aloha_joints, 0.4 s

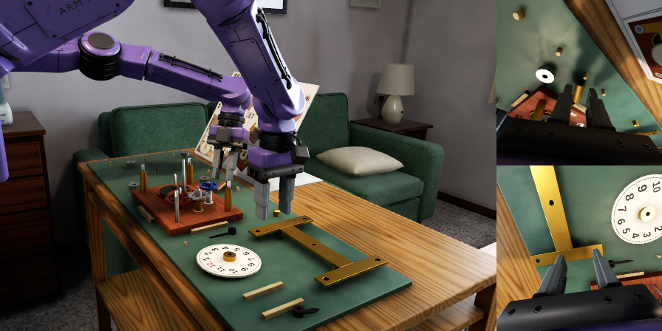R joints 126 20 23 89 123 57 103, 553 -225 862, 0 0 -100, -100 0 0, 44. L joints 91 0 51 32 -5 -99 -91, 600 59 838, -30 -23 -93, 61 -79 0, 26. Torso joints 715. Base. Camera 109 -820 1179, 52 80 -30, 84 -54 3
[1.588, 0.005, 0.895, 0.558, -0.090, -1.723, -1.586, 0.28, 2.193, 0.350, 0.401, 1.549, 2.151, 0.999, 1.797, 0.47, 0.715, 0.000, 0.000, 0.000]

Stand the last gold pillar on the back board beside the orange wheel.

[1.579, 0.005, 0.883, 0.579, -0.111, -1.679, -1.600, 0.28, 2.193, 0.350, 0.401, 1.549, 2.151, 0.998, 1.797, 0.47, 0.715, 0.000, 0.000, 0.000]
